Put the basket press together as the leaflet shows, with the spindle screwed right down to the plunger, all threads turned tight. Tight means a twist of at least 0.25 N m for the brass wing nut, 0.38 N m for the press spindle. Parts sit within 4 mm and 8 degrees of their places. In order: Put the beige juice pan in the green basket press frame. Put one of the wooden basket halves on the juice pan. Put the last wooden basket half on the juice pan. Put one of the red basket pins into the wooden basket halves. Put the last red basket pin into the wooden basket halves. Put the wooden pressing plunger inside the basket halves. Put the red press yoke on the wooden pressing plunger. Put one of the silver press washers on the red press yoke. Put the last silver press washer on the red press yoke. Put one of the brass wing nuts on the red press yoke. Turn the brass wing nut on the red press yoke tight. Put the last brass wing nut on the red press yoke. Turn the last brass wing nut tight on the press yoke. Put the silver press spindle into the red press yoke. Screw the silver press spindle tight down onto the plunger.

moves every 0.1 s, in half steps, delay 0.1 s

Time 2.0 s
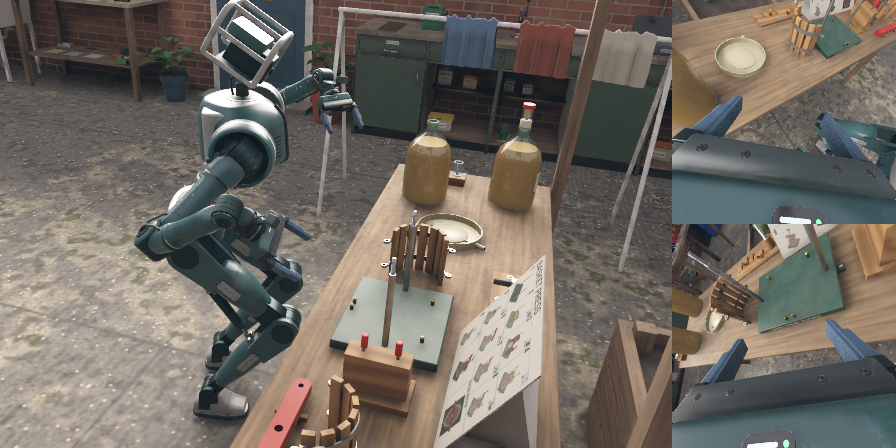C527 R487675549579560514484541410110e391684575 L513651724542562434414504449110e441656802

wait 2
L501504502501498502500
L504508505504496505500e503492503
L507514506507492510500e509486505
L510518511510488511500e512482501
L510522517513484514500e509480505
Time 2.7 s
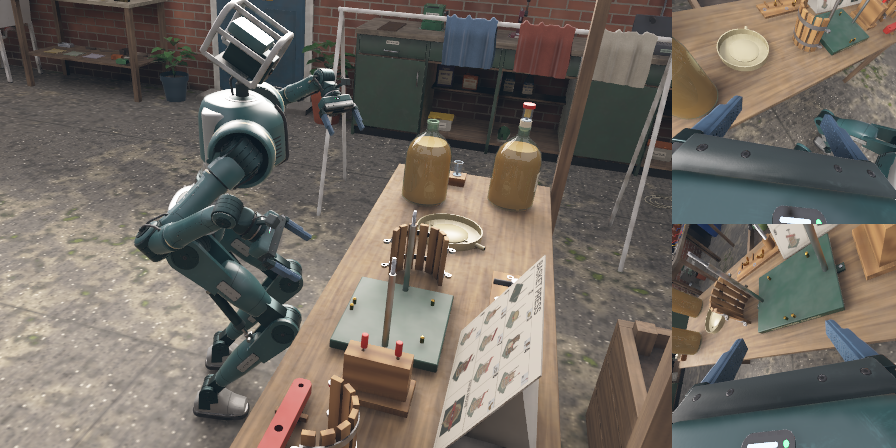C527 R487675549579560514484541410110e391684575 L514654725542567438416502445110e442655803

L512526525514480516500e510474502
L514528531515476517500e505472506
L514530540517472518500
L515530551519466518500e502462504
L513528560521460517500e494462507
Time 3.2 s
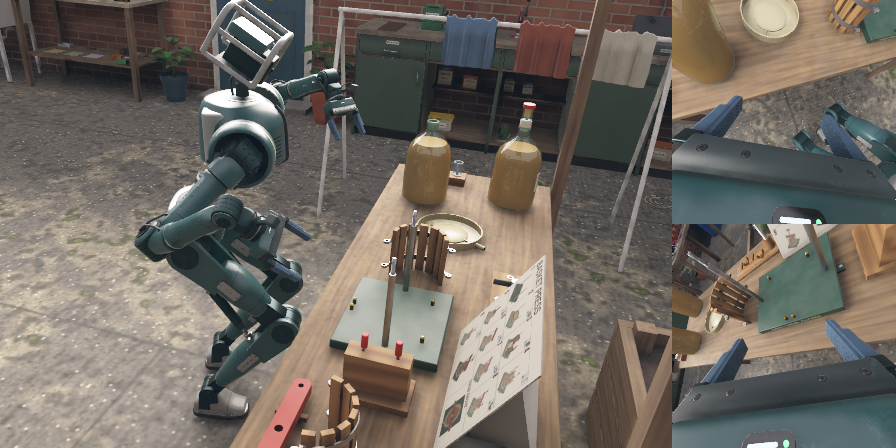C527 R487675549579560514484542410110e391684575 L518661734542581458431498428110e445648804

L510526568520458515500e493466503
L506522574519456513500e486472504
L503520578516452510500e482472504
L499516580515452509500e477476502
L495512579514454507500e480478500
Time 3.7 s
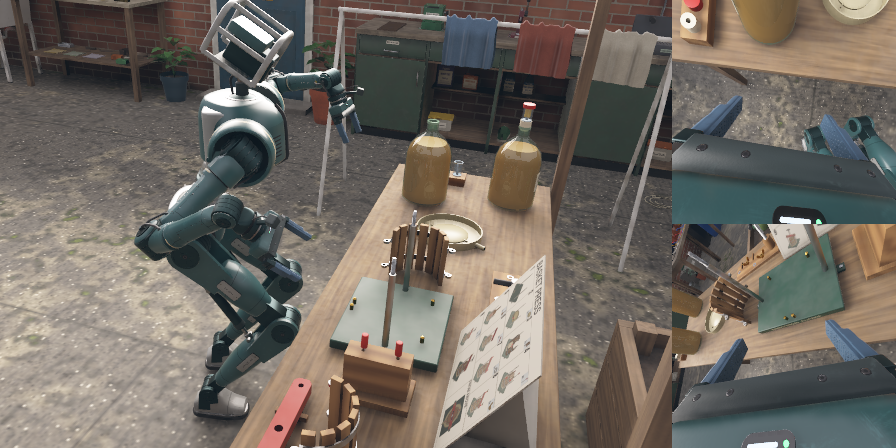C527 R487676549579560514484541410110e391683576 L520667753542590490467505406110e441638805

L491510577513454505500e479482503
L488510569511458504500e478482501
L487506561510464502500e480486500
L488504550507470501500e481494502
L490504540504476500500e487502501
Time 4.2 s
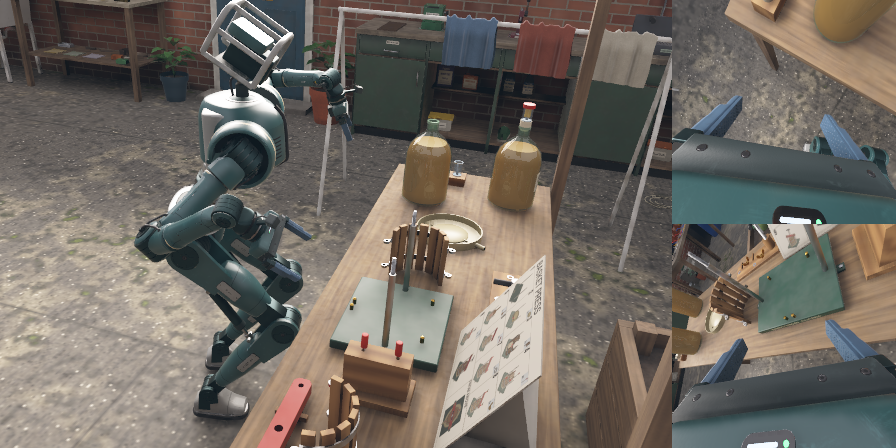C527 R487675549579560514484541410110e391684575 L517670772537592515504514401110e435633804

L491504528504484500500e492506502
L494502516503492501500
hold
L500500500500498500500
hold
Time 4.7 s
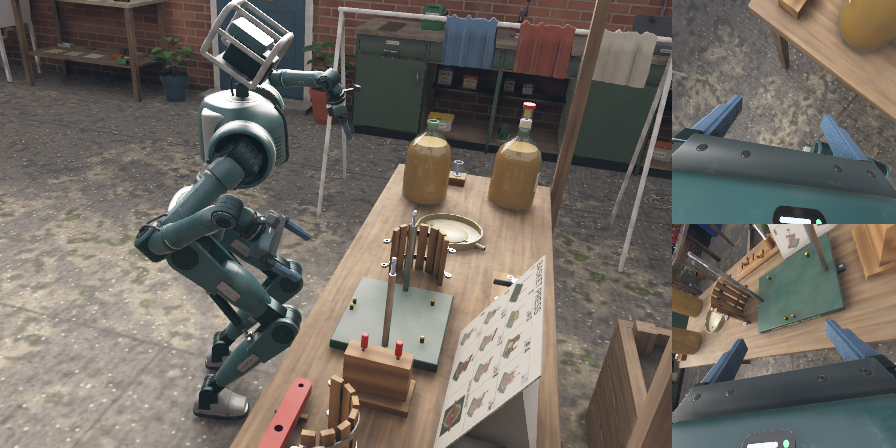C527 R487675549579560514484541410110e391684575 L515670778535591520515516402110e433634804

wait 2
R501500502
R508496507503496497500
R514492516506492493500
R522488523507488492500e510500493
R528484531510484489500e515500489 Le500502500
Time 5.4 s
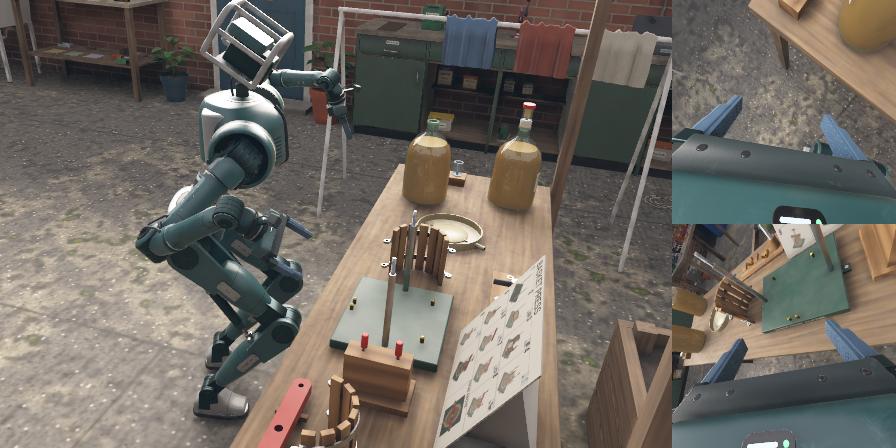C527 R488675550580558516486543411110e392685574 L515670778535591520515516402110e433634804

R532480540513480485500e519504484
R535474548515476484500e524508480
R538464553518474481500e529508478
R538458557521472479500e533508476
R536450563522468477500e537508474
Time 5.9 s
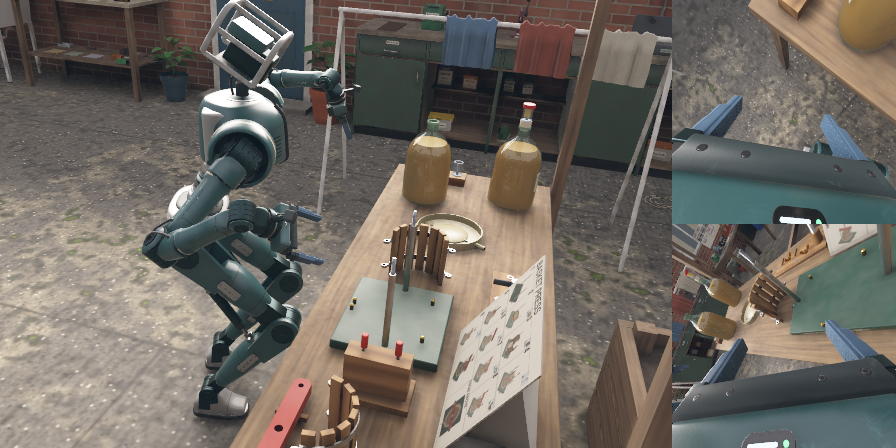C527 R498668562581543540512555417110e398686570 L515670777535591520515516402110e433634805

R531444567524466476500e540506473
R527436569528464476500e544504471
R522428567533462476500e549502468
R515422561533462476500e551500468
R511416557536462477500e553496467
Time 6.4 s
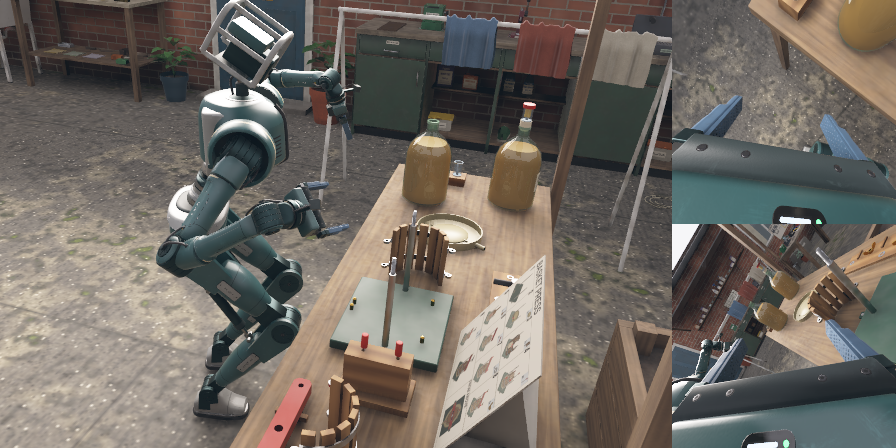C527 R506652581569511572549566443110e409687562 L515670778535591520515516402110e433634805

R506410552538462478500e557492467 L500500500
R504408542540462482500e557488467
R506420532538466487500e557488471
R521466521527476487500e557506489
R539514517514486487500e555528510
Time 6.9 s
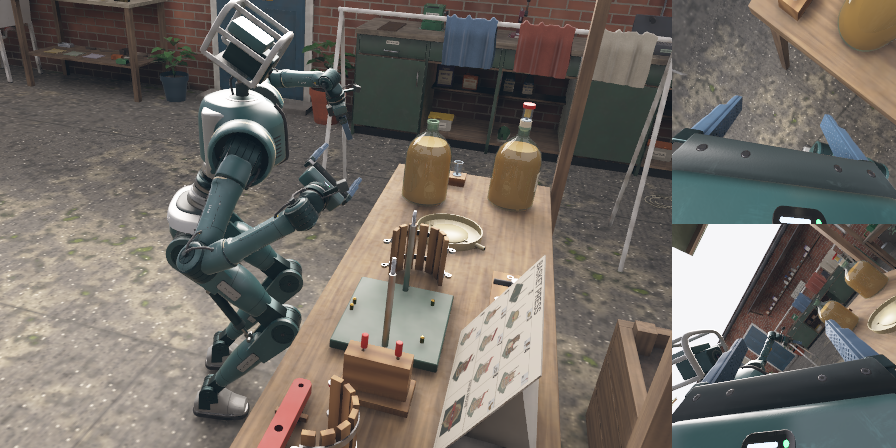C527 R508628594538473588574567489110e425684553 L515670778535591520515516402110e433634805

R548536522507490486500e560536521
R549540535505490487500e564534523
R549540548502488486500e566528523
R549538559500486485500e570522523
R548536570497486484500
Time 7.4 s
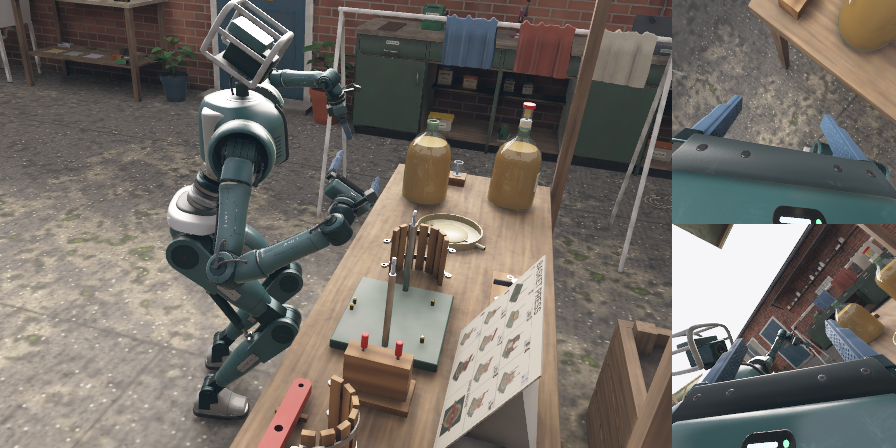C527 R521636602522461589582556504110e442692557 L515671778535591520516516402110e433634805

R541532580495484485500
R537532589492482484500e577502524
R535540600485482478500e581498528
R533548610479482470500e587494535
R528550617475482465500e588488538
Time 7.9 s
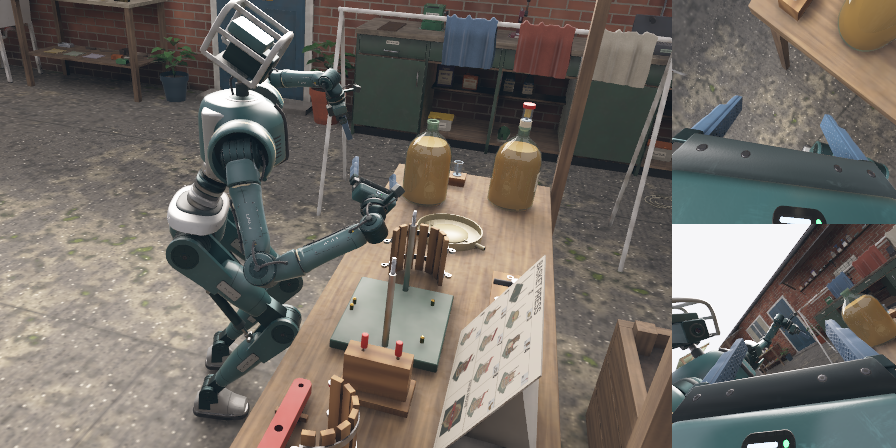C527 R531644622503463593588544515110e464695565 L515670778535591520516516402110e433634805

R520550619472480464500e585480540
R511552618469478461500e586472542
R506554612468476460500e580464540
R501556601467476458500e576458540
R497558589465474457500e570452538
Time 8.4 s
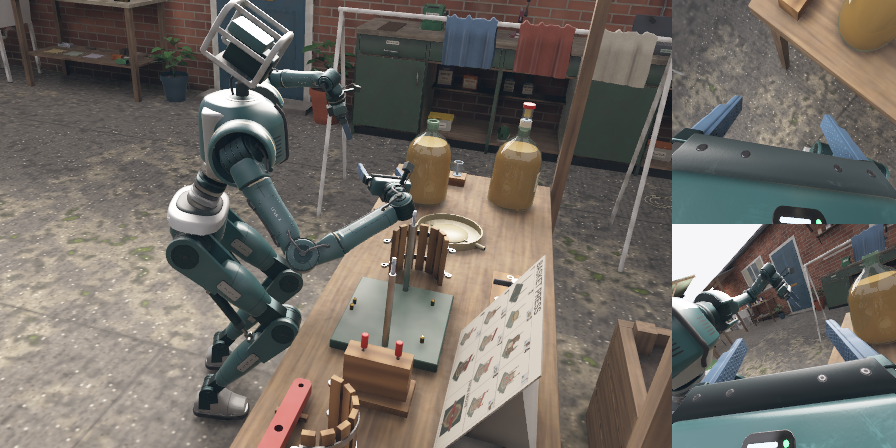C527 R537659657472494596595514529110e487688577 L515670778535591520516516402110e433634805

R498560576463474458500e568446537
R500560562463474458500e561444536
R504558547463472458500e554440537
R510556531463472458500e549438535
R514552516464474460500e541440532
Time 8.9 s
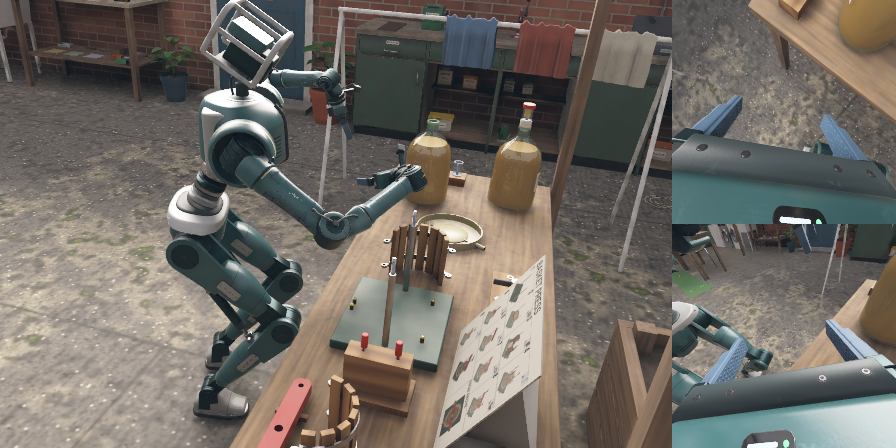C527 R536675677455540580585491552110e505674588 L515670778535591520516516402110e433634805

R520548504463476464500e535438528
R525540493464476466500e530438528
R530532484465478468500e526440528
R534526478466480469500e520444524
R535518475470482472500e515452522
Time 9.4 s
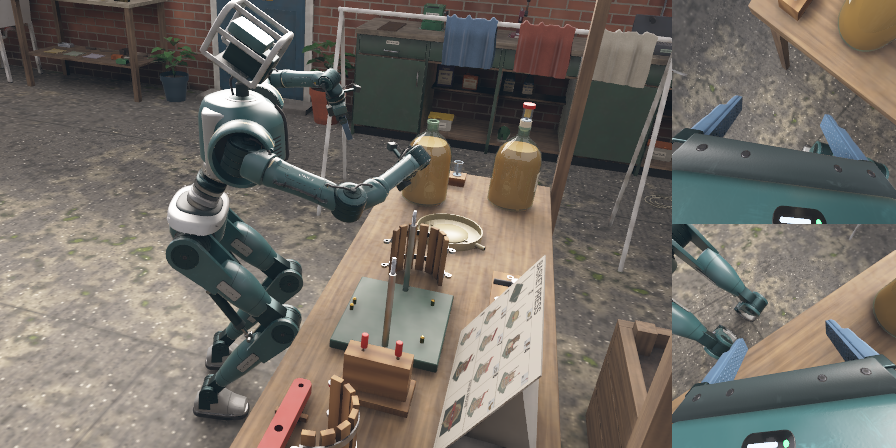C527 R542687678460577549565486575110e514657596 L515670778535591520516516402110e433634805

R536512472471484476500e511452519
R533506471474488477500e509458514
R531502472476490480500e506464513
R528498474480490485500e507466515
R523496478483492488500
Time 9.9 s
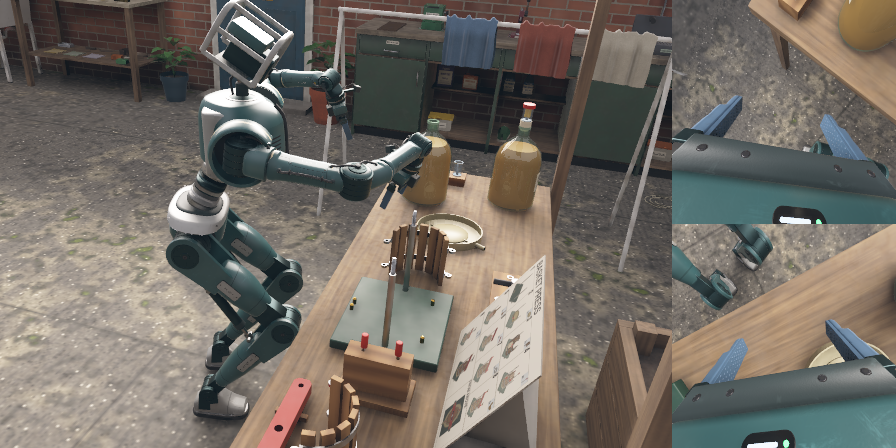C527 R552690670474594521551494586110e518645601 L515671777535591520516516402110e433634805

R518496483487494491500
R514496487490496493500
R507498492496498495500
hold
hold
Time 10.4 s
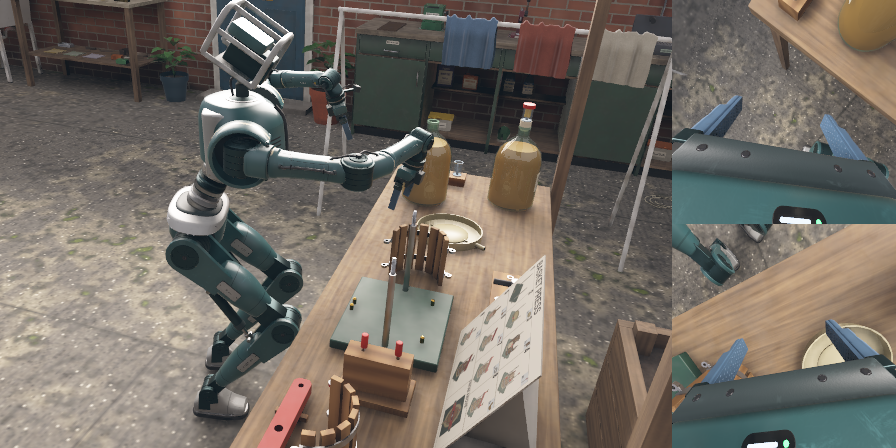C527 R556689666481598510547500588110e518641603 L515670778535591520516516402110e433635805

hold
R500496500e501492502 L500498500e498492501
R500486500e501482502 L500488500e498480501
R500472500e501470502 L500472500e498468501
R500460500e501460502 L500458500e500458500
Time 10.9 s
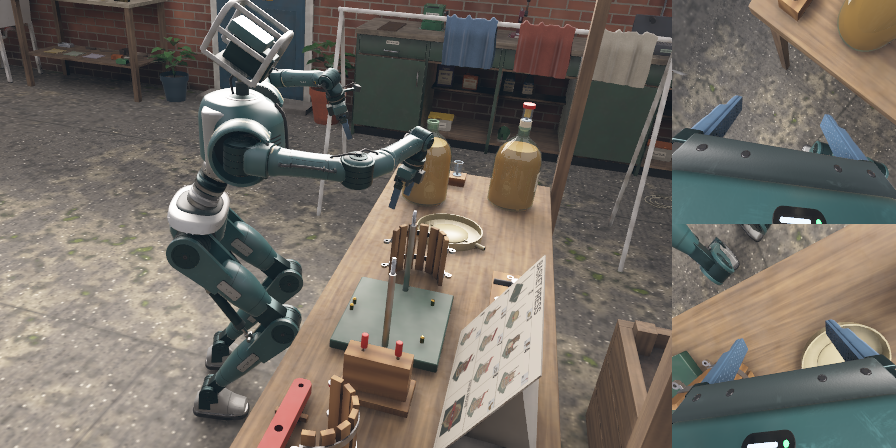C527 R556688666482598510547500588110e518639603 L515669778535591520515516402110e433633805

R500450500e501450502 L500448500e500454500
R500442500e501448502 L500442500e503454501
R500446500e501452502 L500446500e502456499
R500454500e501456502 L500454500e500456500
R500462500e500458500 L500462500e500458500
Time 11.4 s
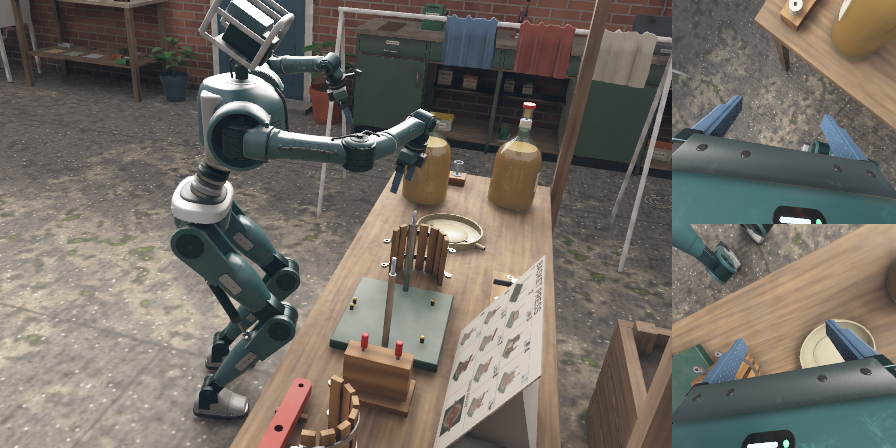C527 R556674666482598510547500588110e518626603 L515655778535591520516516402110e434621805

R500460500e500458500 L500458500e500458500
R500460500e500460500 L500460500e500458500
R500468500e500462500 L500470500e497456499
R500482500e500476500 L500484500e496468500
hold
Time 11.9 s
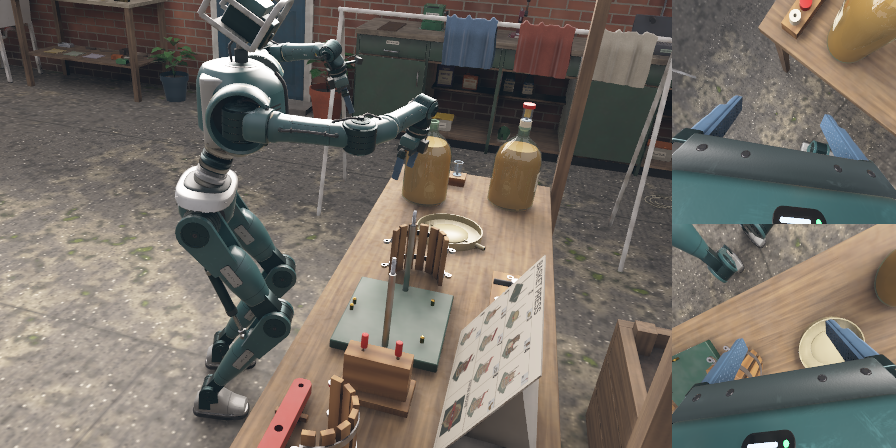C527 R556663666482598510547500588110e518615603 L515645778535591520515516402110e433609805

hold
hold
R500498500
hold
B501502498
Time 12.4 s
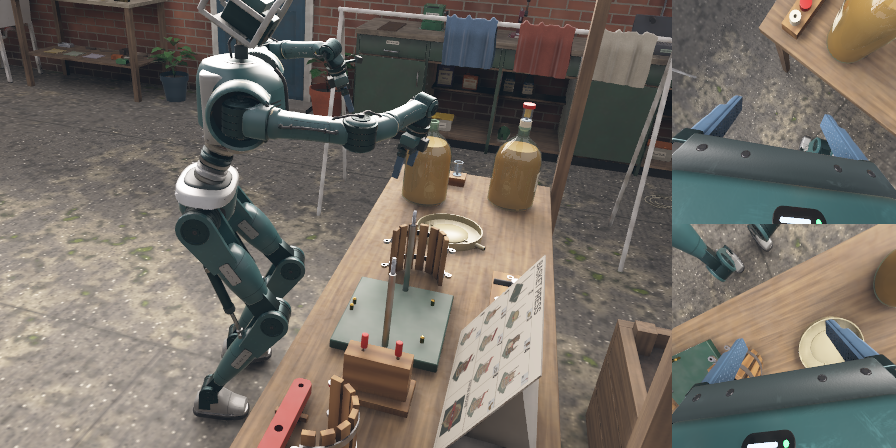C527 R556663666482598510547500588110e518614603 L515644778535591520515516402110e433607804

B505507491
B511513482
B517519474
B521525468
B524529463
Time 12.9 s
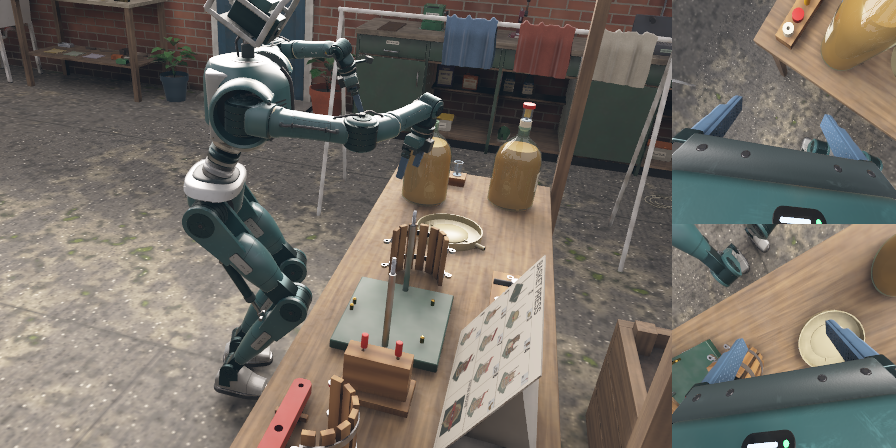C527 R561663665482598511552500585110e519614604 L527644778536591518510516402110e444607809

B527531458
B529532456
B529532456
B527531458
B524529461
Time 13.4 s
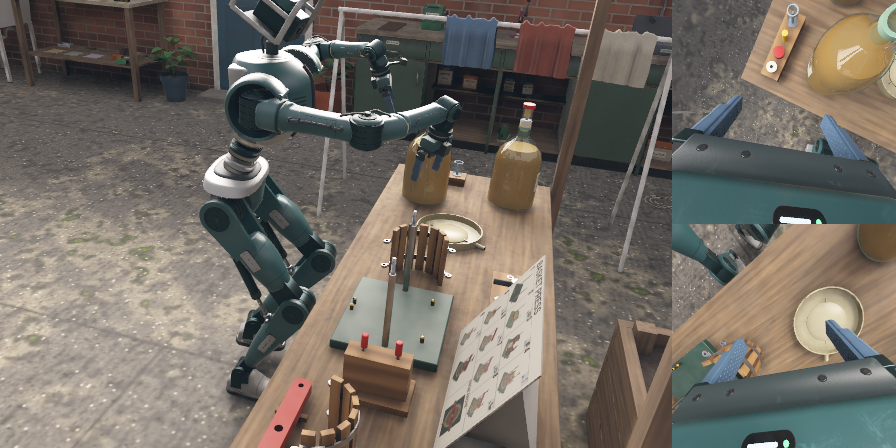C527 R574663660484598514565500576110e522614607 L559644778539591512494516401110e480607822

B521525467
B517520473
B512514481
B506508489
hold
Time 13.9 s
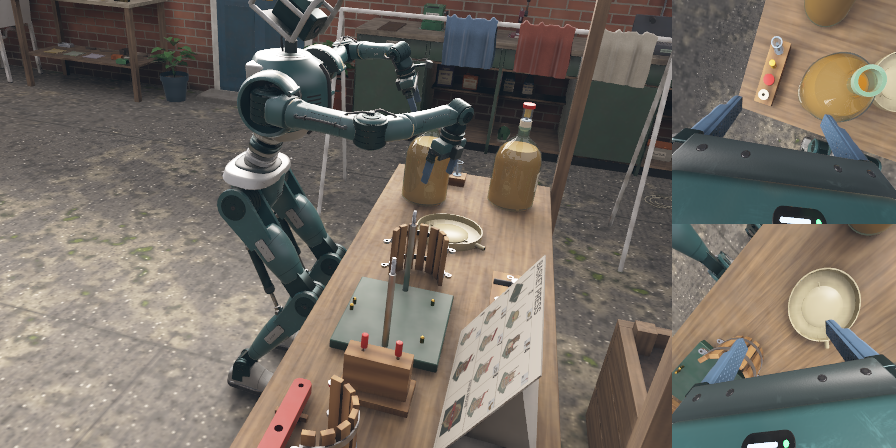C527 R582663656486598516573500569110e525614609 L579644775540591508483516403110e509607827

hold
hold
hold
hold
hold
R500530500500500500460
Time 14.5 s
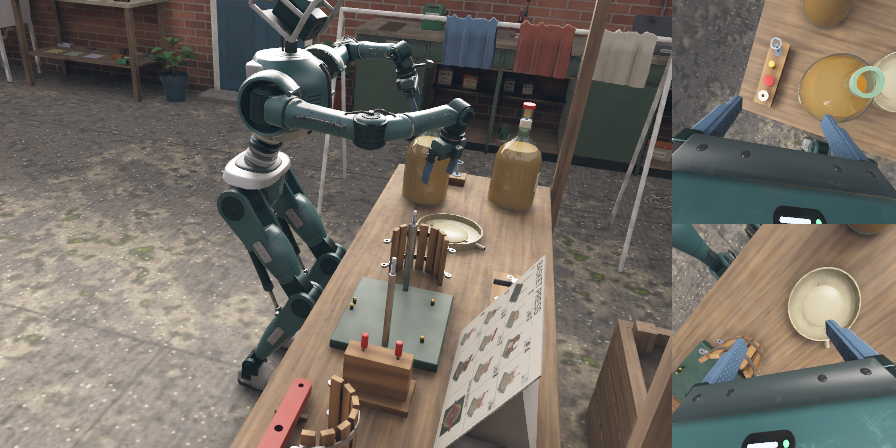C527 R581663656486598515573500569110e525614609 L579644775540591508483516403110e510607827

R501564502500500500460
R502590504500500500460
R503600503500500500460
R503604503500500500460
R503600503500500500460
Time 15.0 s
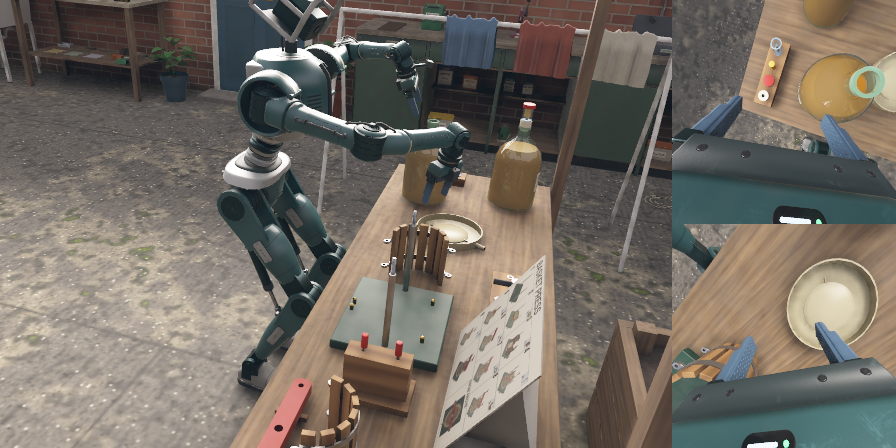C527 R582683657485598515573500568079e525622611 L579644775540591508483516403110e510607827

R502576504499500498460
R501550502499500498465
R500524500
hold
hold
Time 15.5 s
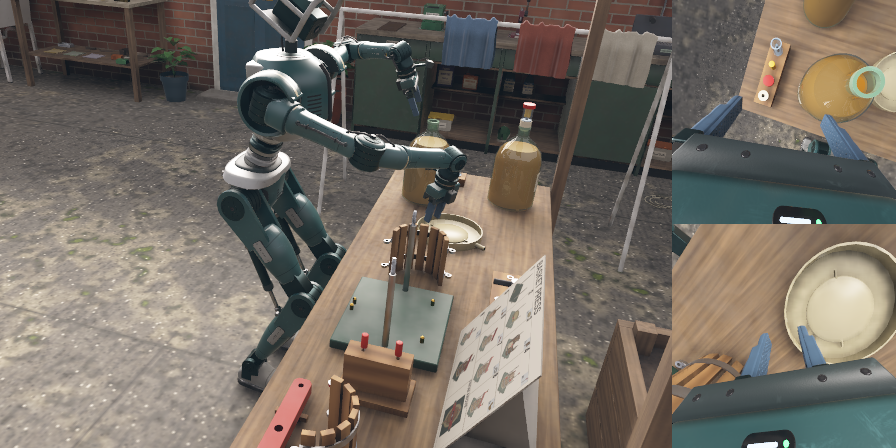C527 R582699657486598515573500568034e525631615 L579644775540591508483516403110e510607827

hold
hold
R503520501 L500500500500500500460
R503544501 L500500500500500500460
R501564502 L500500500500500500460
R501570502 L500500500500500500460
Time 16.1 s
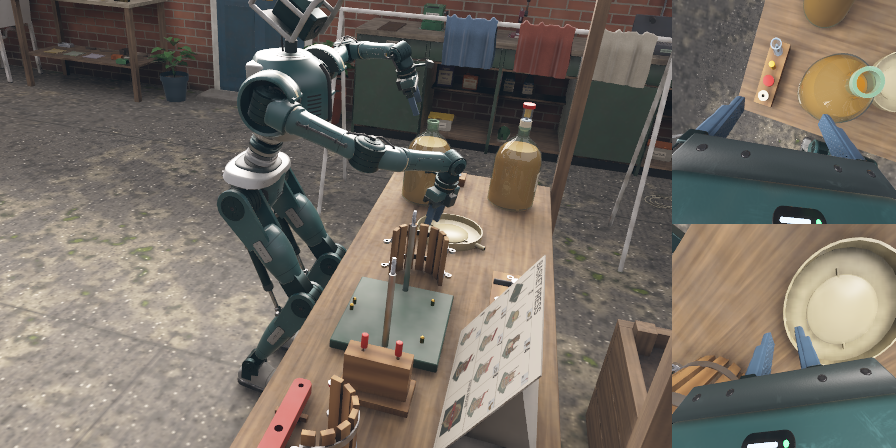C527 R583703657486598515573500569030e525633617 L579644775540591508483516403099e510607827

R501562502 L500500500500500500460
R500546500 L500500500500500500460
R500532500 L500500500500500500460
R500520500 L500500500500500500466
hold
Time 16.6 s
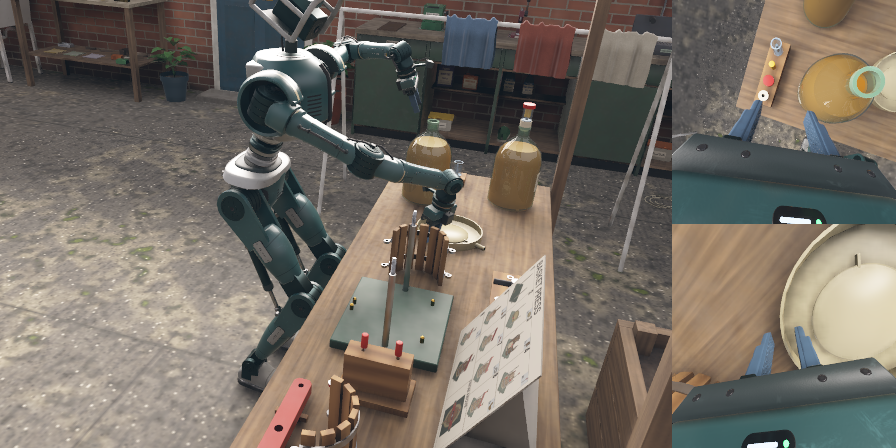C527 R583718658486598515573500568030e524640623 L579644775540591508483516403054e510607827

R502502499
R502500499500500500470
hold
hold
hold
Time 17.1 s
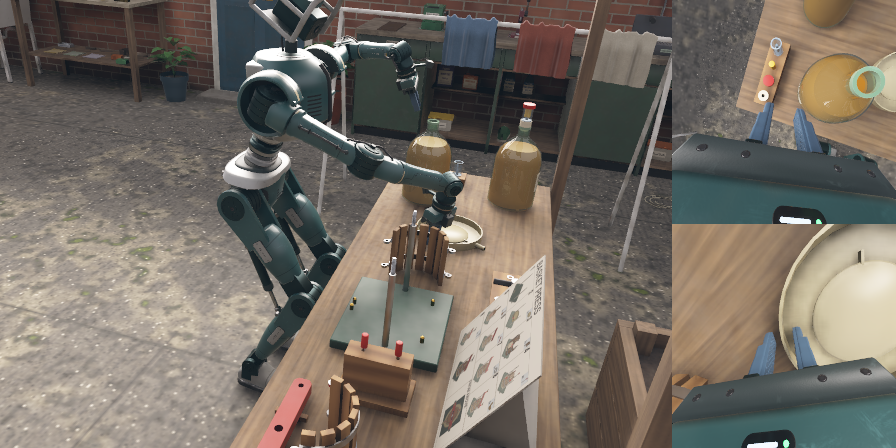C527 R583719658486598515573500568021e524641624 L579644775540591508483516403029e510607827

hold
hold
R497500503500504500500
R483500515500516500500
R466500527500530500500
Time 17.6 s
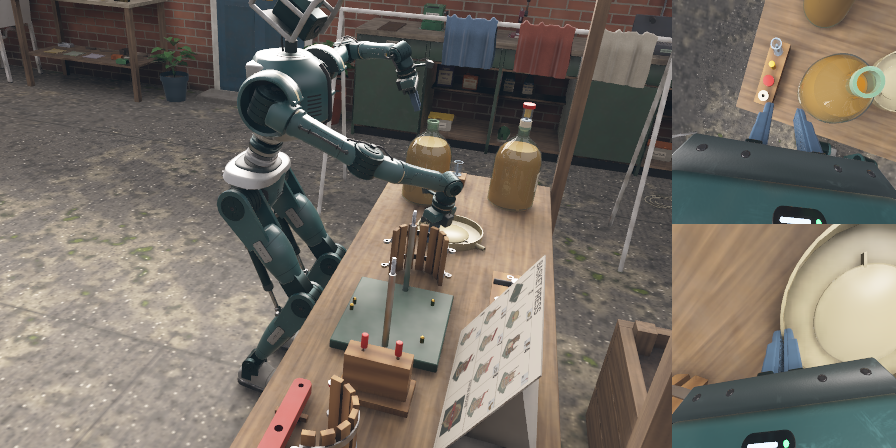C527 R583719658486598515573500568003e524641624 L579644775540591508483516403029e510607827

R458500533500536500500
R459500535501536502500
R462500537501538502500
R465500538501536502500
R467500537503536501500
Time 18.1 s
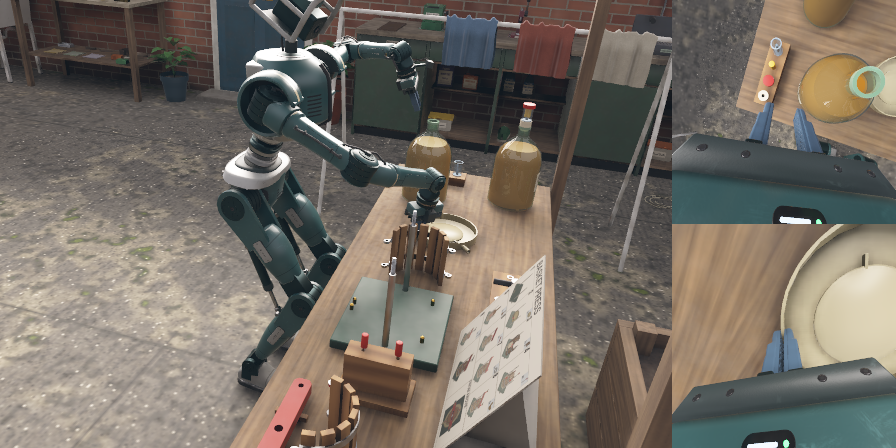C527 R573719666492598518591500542003e520642614 L579644775540591508483516403029e510607827

R469500538503536501500
R470500540501538502500
R473500541501536502500
R476500540501536502500
R479500541503536501500
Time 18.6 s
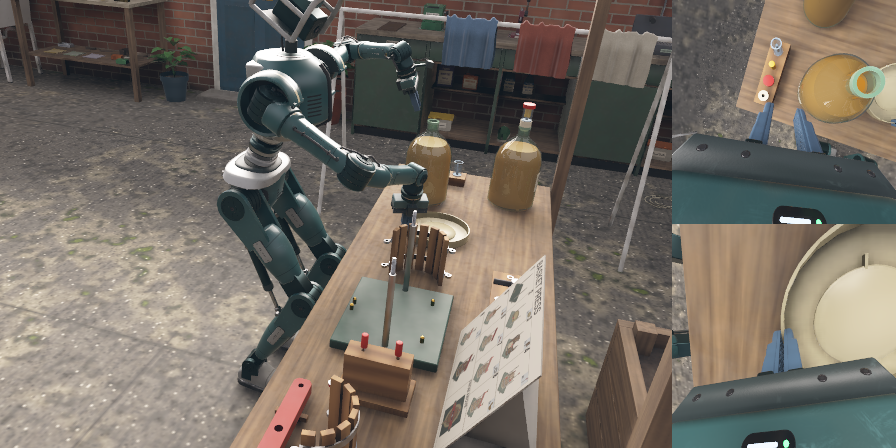C527 R565719677499598520600500508003e518644612 L579644775540591508483516403029e510607827

R482500542502536499500
R484500541500536500500
R485500540501536502500
R487500539501538502500
R491500537500538500500
